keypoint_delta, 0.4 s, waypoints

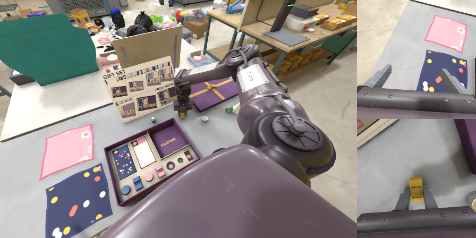R 26 679 539, 0 100 0, 100 0 8, 27. L -538 462 -71, -42 77 48, 75 0 66, 110. Base. Head -41 53. Camera 699, 0 80 60, 100 0 0

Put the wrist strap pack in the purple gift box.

R500495500505499501496499500 L500500500
